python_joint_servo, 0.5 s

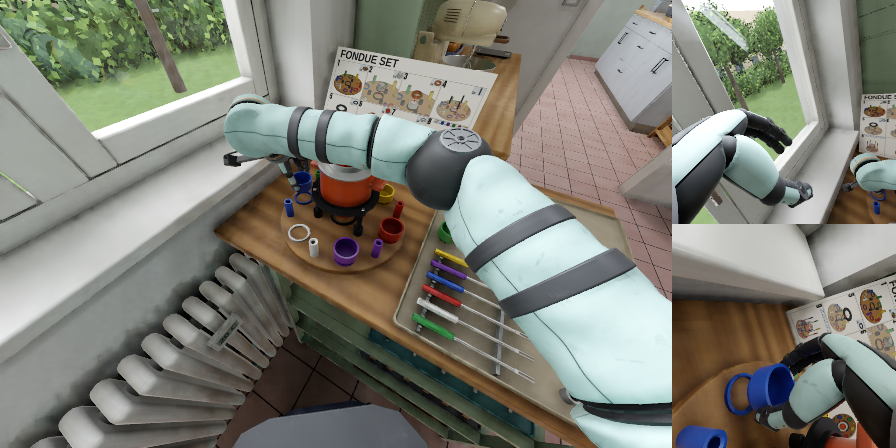R joints 111 16 -82 57 97 -111 110, 638 21 80, -6 -25 -97, 97 -25 0, 45, tips 13 10 105, 18 67 105, 3 68 105. L joints 134 90 -46 109 141 -124 127, 396 226 486, 36 -42 -84, -92 -33 -23, 45, tips 12 -10 104, 20 -67 105, 6 -68 105. Torso joints 165. Base. Head -6 36. Camera 200 -8 424, 64 -9 -76, -11 -99 3
right.servo_j([1.939, 0.276, -1.437, 0.992, 1.700, -1.942, 1.924])
right.gripper.move(0.045)
right.move_thumb(0.013, 0.010, 0.105)
right.move_index(0.018, 0.067, 0.105)
right.move_middle(0.003, 0.068, 0.105)
left.servo_j([2.339, 1.566, -0.798, 1.909, 2.462, -2.168, 2.211])
left.gripper.move(0.045)
left.move_thumb(0.012, -0.010, 0.104)
left.move_index(0.020, -0.067, 0.105)
left.move_middle(0.006, -0.068, 0.105)
torso.move(0.165)
base.move(0.000, 0.000, 0.000)
head.move(-0.111, 0.634)

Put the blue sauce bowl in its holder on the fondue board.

right.servo_j([1.909, 0.271, -1.448, 0.999, 1.665, -1.912, 1.929])
right.gripper.move(0.030)
right.move_thumb(0.014, 0.029, 0.102)
right.move_index(0.017, 0.054, 0.103)
right.move_middle(0.004, 0.061, 0.104)
